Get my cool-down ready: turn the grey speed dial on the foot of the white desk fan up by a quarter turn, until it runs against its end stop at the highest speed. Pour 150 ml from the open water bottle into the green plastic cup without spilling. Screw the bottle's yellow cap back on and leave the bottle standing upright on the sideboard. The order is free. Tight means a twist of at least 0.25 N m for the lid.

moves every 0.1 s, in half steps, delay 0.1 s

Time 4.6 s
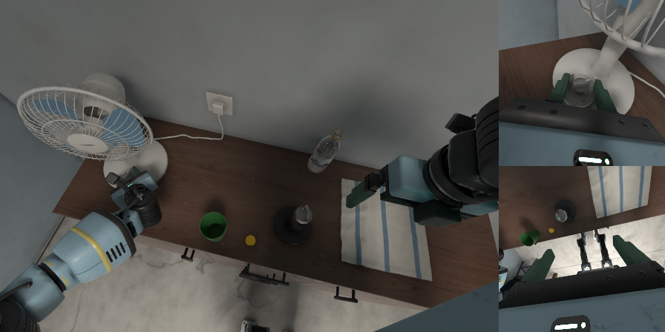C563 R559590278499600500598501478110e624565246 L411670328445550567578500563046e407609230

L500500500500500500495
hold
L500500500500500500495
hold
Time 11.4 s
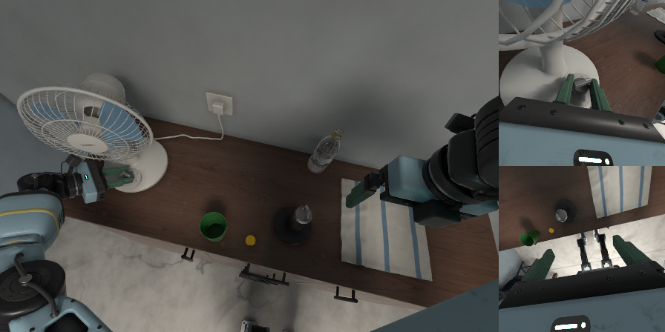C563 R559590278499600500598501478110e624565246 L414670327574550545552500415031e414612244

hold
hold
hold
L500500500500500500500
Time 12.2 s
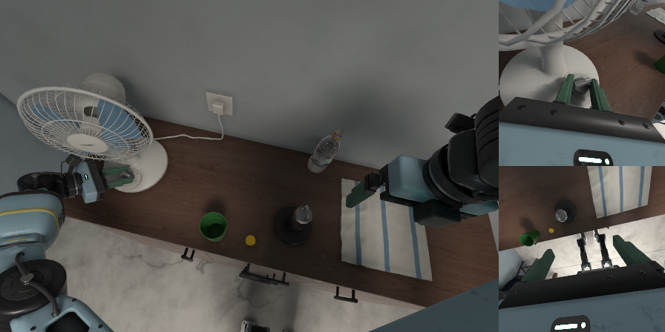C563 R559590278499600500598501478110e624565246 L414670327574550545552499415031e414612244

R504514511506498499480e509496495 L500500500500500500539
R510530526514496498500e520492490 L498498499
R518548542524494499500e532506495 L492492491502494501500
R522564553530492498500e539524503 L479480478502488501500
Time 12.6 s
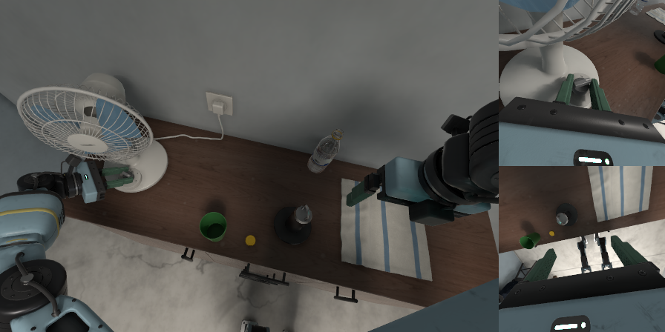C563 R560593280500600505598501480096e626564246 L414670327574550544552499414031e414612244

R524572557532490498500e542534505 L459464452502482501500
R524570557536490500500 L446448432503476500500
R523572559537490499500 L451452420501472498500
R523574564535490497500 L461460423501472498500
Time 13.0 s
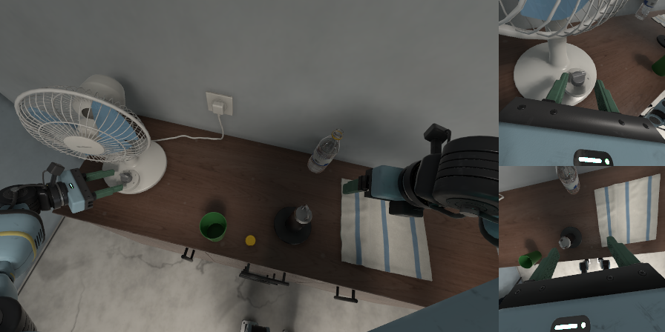C563 R564608293500596528599504487090e634570246 L407663318567550554562500422058e406607227

R522574563535490497500 L469468430500476500500
R521572560535490497500 L477474439500482500500
R517572559535490497500 L486482456500488500500
R513574561535490497500 L491490473501492498500e501502460
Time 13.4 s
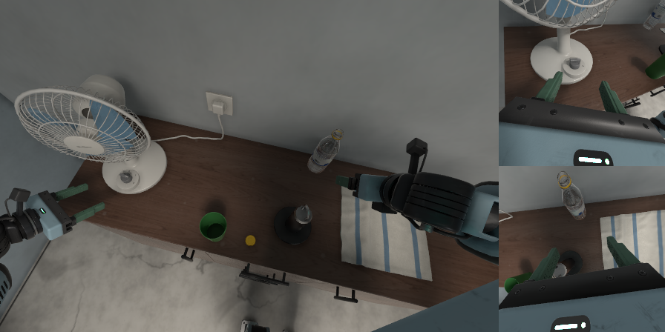C563 R569624306498585552600505496090e641580247 L400656303557550565575500434070e402605202

R507574562536490500500 L496496486
R504574559536490500500 L498498496500498500500
R502572555535490497500
R499570553535492497500
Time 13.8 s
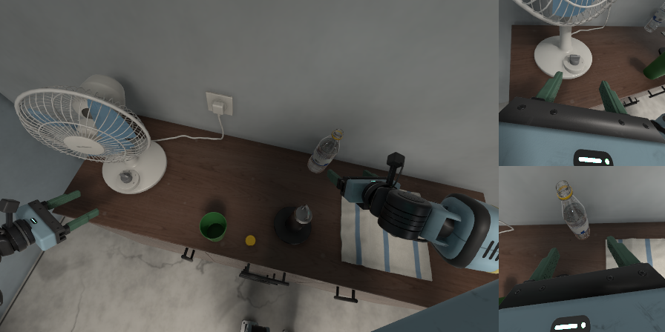C563 R570640319494569572600504505090e644592248 L399654299554550568578500438070e402605196

R497562546530492498500
R496552538524492499500
R496534528518496499500
R499524517513498500500
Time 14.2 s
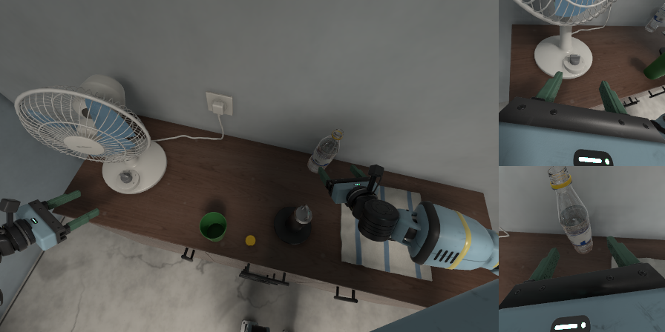C563 R570653329490552585599501512090e643605250 L399654299554550568578500438070e402605196

R500510510
hold
hold
hold
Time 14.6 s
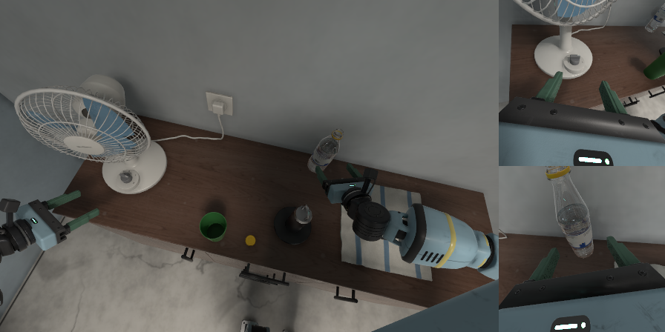C563 R570656331489547587599500513090e643609250 L399654299554550568578500438070e402605196

hold
hold
hold
hold
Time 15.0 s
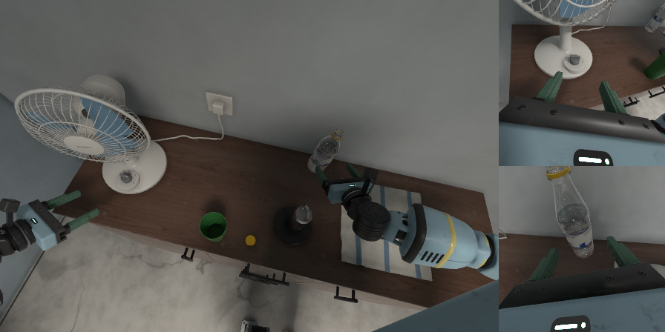C563 R570656331489547587599500513090e643609250 L399654299554550568578500438070e402605196

hold
hold
hold
hold
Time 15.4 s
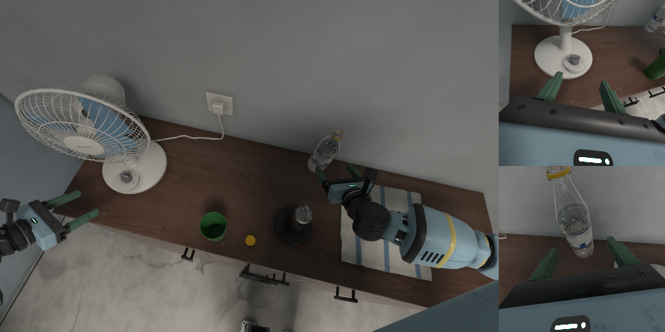C563 R570656331489547587599500513090e643608250 L399654299554550568578500438070e402605196

hold
hold
hold
hold
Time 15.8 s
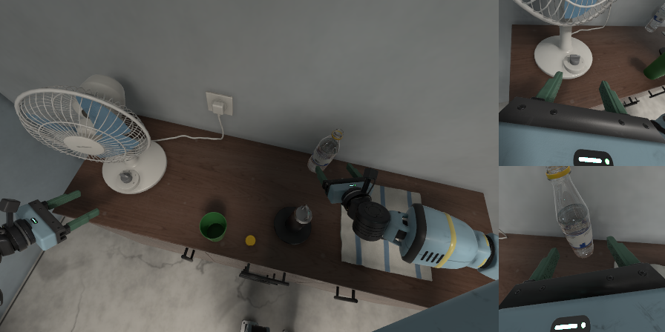C563 R570656331489547587599500513090e643608250 L399654299554550568578500438070e402605196

hold
hold
hold
hold
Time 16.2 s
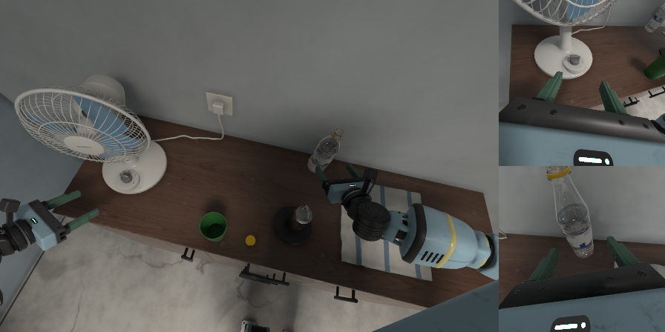C563 R570656331489547587599500513090e643608250 L399654299554550568578500438070e402605196

hold
hold
hold
hold
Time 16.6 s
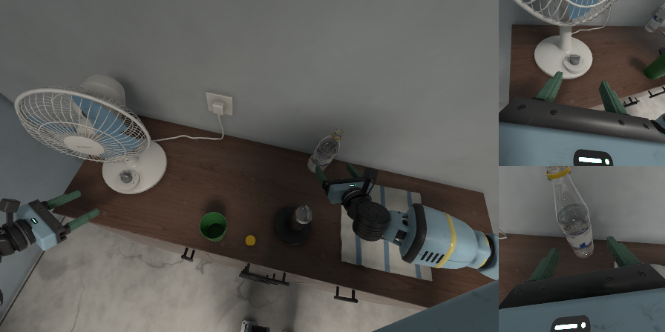C563 R570656331489547587599500513090e643608250 L399654299554550568578500438070e402605196

hold
hold
hold
hold
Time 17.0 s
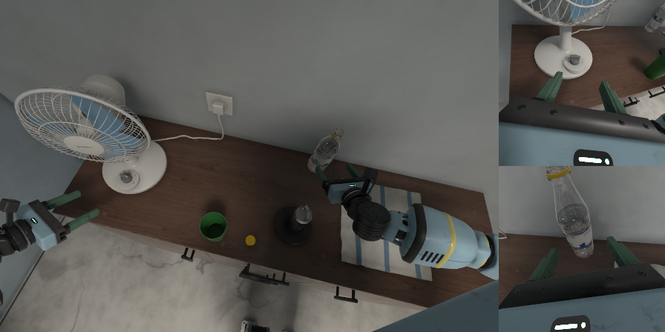C563 R570656331489547587599500513090e643608250 L399654299554550568578500438070e402605196

hold
hold
hold
hold
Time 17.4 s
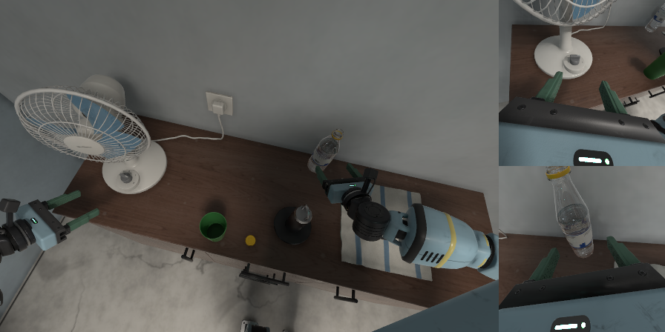C563 R570656331489547587599500513090e643608250 L399654299554550568578500438070e402605196

hold
hold
hold
hold
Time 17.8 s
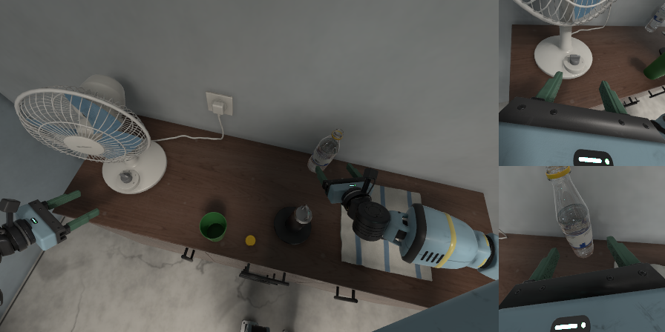C563 R570656331489547587599500513090e643608250 L399654299554550568578500438070e402605196

hold
hold
hold
hold
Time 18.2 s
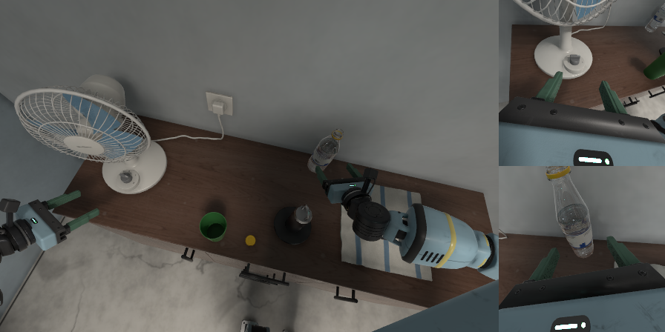C563 R570656331489547587599500513090e643608250 L399654299554550568578500438070e402605196

hold
hold
hold
hold
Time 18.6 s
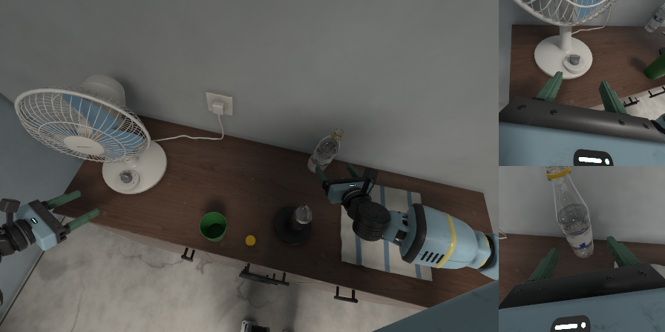C563 R570656331489547587599500513090e643608250 L399654299554550568578500438070e402605196

hold
hold
hold
hold
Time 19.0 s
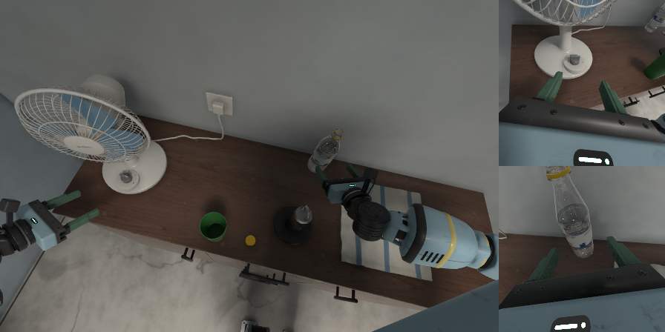C563 R570656331489547587599500513090e643608250 L399654299554550568578500438070e402605196

hold
hold
hold
hold
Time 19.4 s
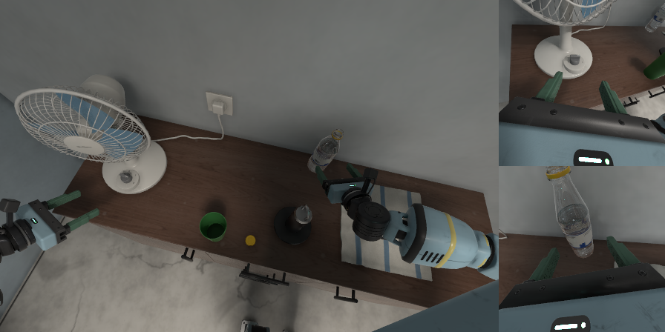C563 R570656331489547587599500513090e643608250 L399654299554550568578500438070e402605196

hold
hold
hold
hold
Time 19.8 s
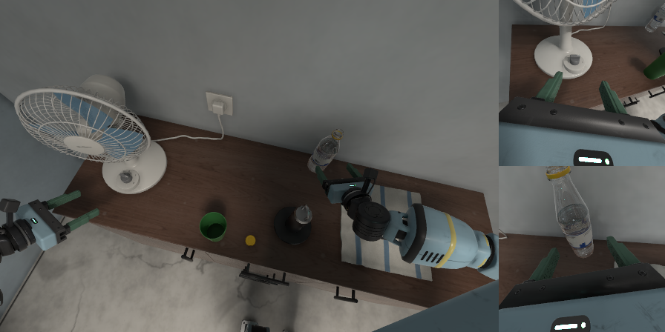C563 R570656331489547587599500513090e643608250 L399654299554550568578500438070e402605196

hold
hold
hold
hold
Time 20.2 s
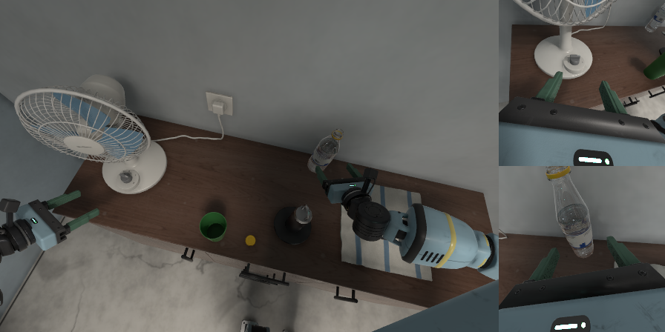C563 R570656331489547587599500513090e643608250 L399654299554550568578500438070e402605196

hold
hold
hold
hold
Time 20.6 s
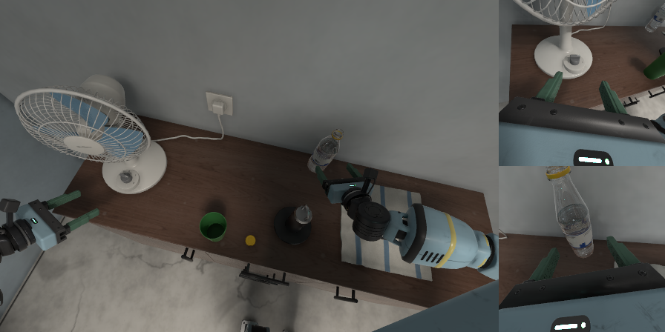C563 R570656331489547587599500513090e643608250 L399654299554550568578500438070e402605196

hold
hold
hold
hold
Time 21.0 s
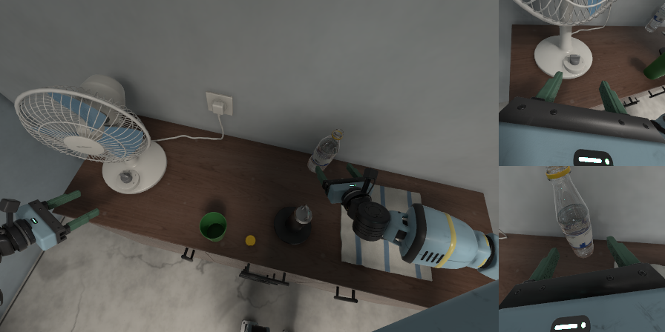C563 R570656331489547587599500513090e643608250 L399654299554550568578500438070e402605196

hold
hold
hold
hold
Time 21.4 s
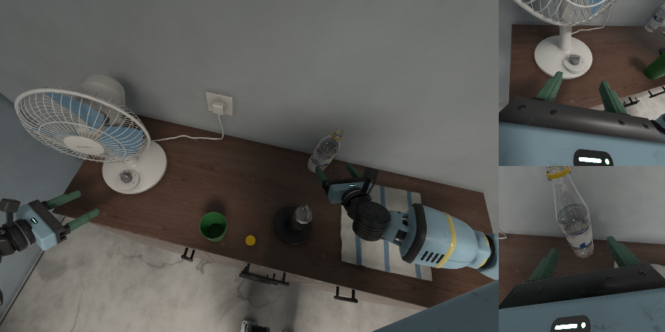C563 R570656331489547587599500513090e643608250 L399654299554550568578500438070e402605196

hold
hold
hold
hold
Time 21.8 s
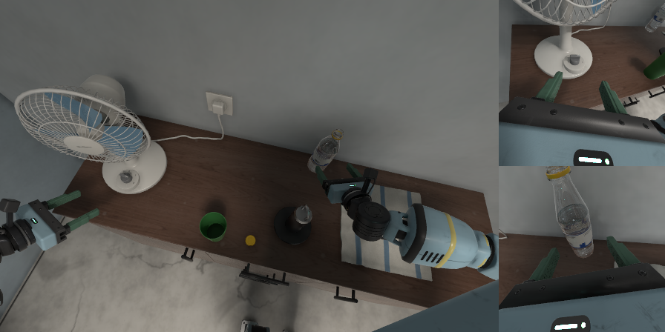C563 R570656331489547587599500513090e643608250 L399654299554550568578500438070e402605196

hold
hold
hold
hold
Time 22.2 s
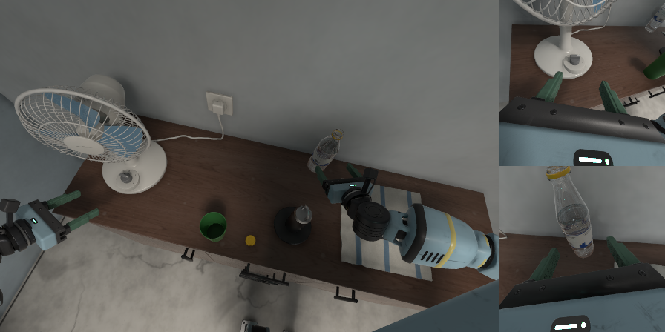C563 R570656331489547587599500513090e643608250 L399654299554550568578500438070e402605196

hold
hold
hold
hold
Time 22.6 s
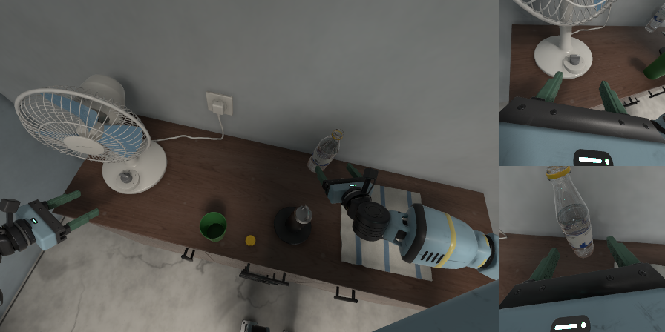C563 R570656331489547587599500513090e643608250 L399654299554550568578500438070e402605196

hold
hold
hold
hold
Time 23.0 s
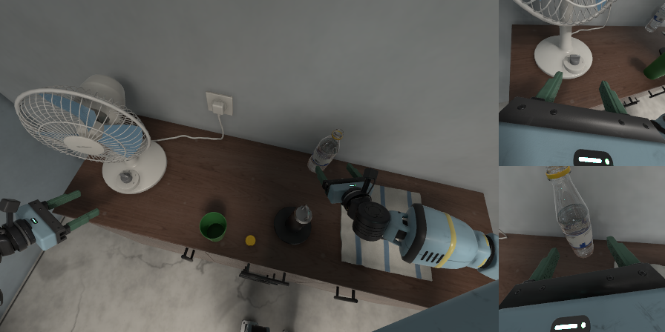C563 R570656331489547587599500513090e643608250 L399654299554550568578500438070e402605196

hold
hold
hold
hold
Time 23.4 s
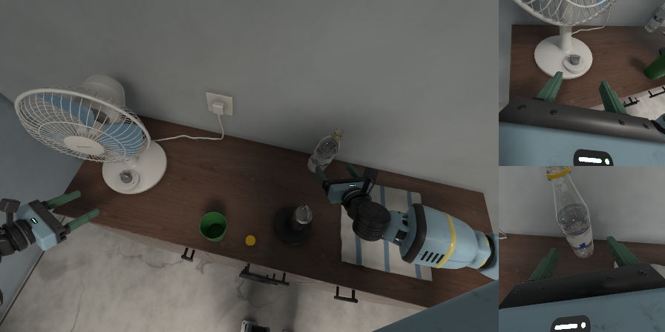C563 R570656331489547587599500513090e643608250 L399654299554550568578500438070e402605196

L502502501500500500478
L506508512500498500500
L512516527500496500500
L520526546500494500500
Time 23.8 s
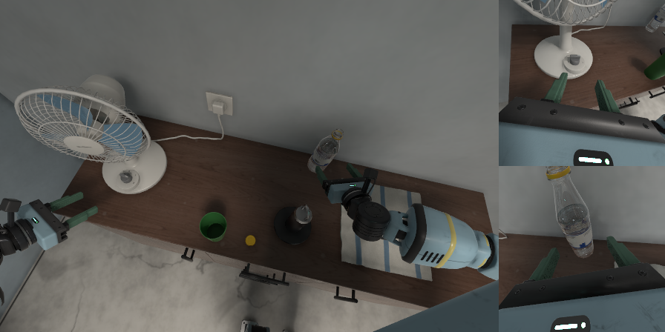C563 R570656331489547587599500513090e643608250 L399655300553550568579500438048e402605197

L526532561500492500500
L532536566500490500500
L532536563500490500500
L529534556500492500500
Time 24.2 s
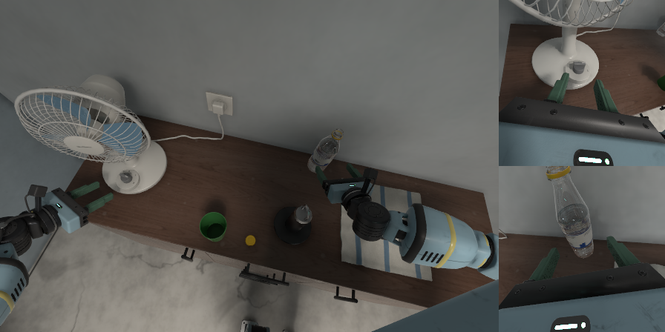C563 R570656331489547587599500513090e643608250 L405662312550550571582500443048e402606206

L524530550
L520524539
L516520531
L514514521
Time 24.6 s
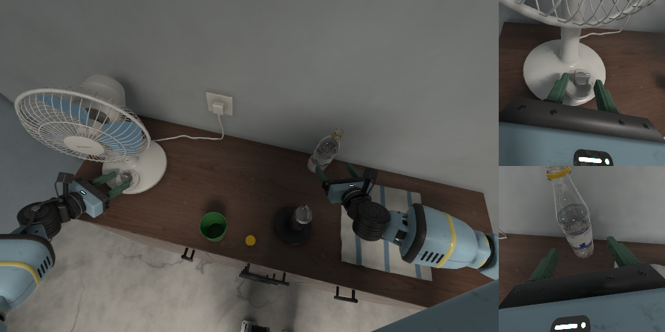C563 R570656331489547587599500513090e643608250 L410667322548550572584499445048e403607216

L509510515
hold
L502502501
hold
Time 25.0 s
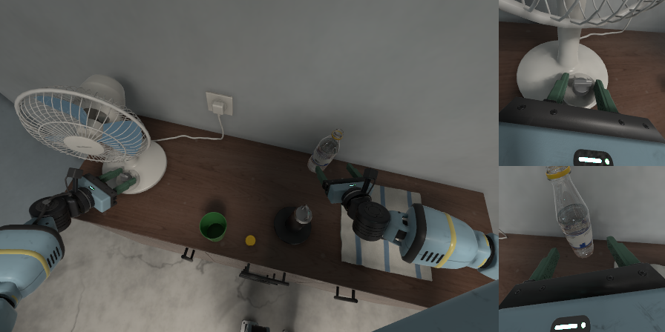C563 R570656331489547587599500513090e643608250 L412670327547550572584500445048e404607221

hold
hold
L500500500500500500495
hold
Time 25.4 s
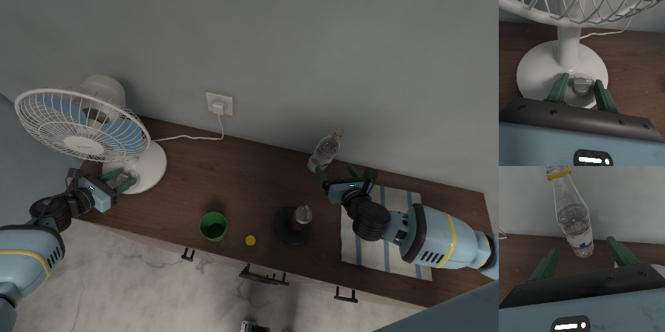C563 R570656331489547587599500513090e643608250 L413670327547550573584500446048e404607221

L500500500500500500495
hold
L500500500500500500495
hold
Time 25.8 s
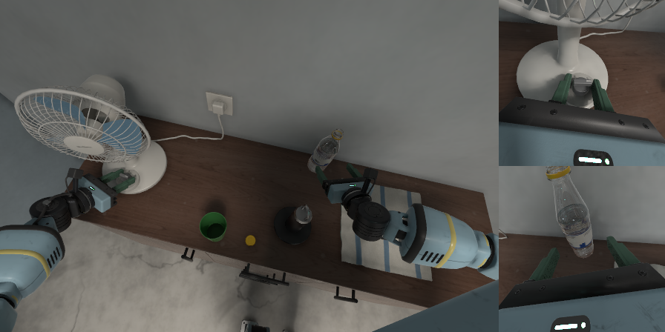C563 R570656331489547587599500513090e643608250 L413670327547550573584500446039e404607221

L500500500500500500495
hold
L500500500500500500495
hold
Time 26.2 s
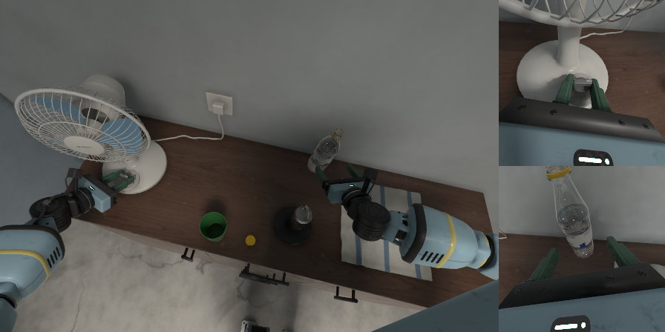C563 R570656331489547587599500513090e643608250 L412670327547550573584500446032e404607221

hold
hold
hold
L501500498502506501500
